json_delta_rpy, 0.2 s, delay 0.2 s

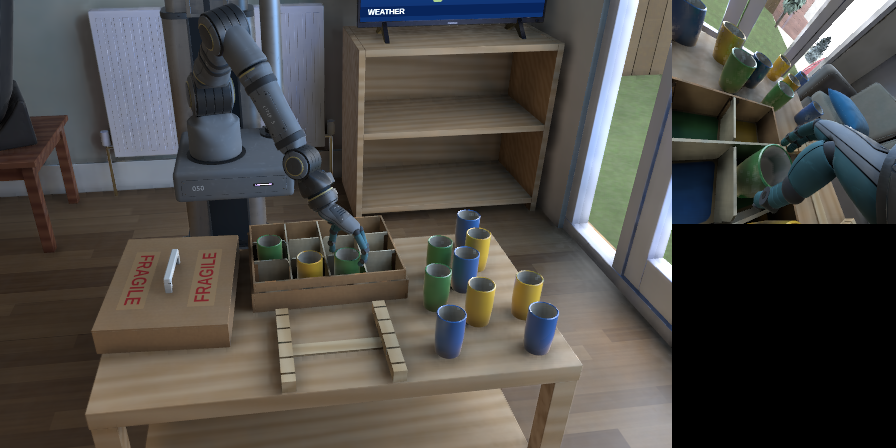R 455 278 549, 0 1 -100, 69 72 0, 66, tips 13 0 105, 18 78 106, 3 79 106. Base. Camera 1556 101 1256, -86 12 -49, 14 99 0

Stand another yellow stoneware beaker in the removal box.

{"arm": {"position": {"x": -0.2, "y": 0.2, "z": 1.7}}}
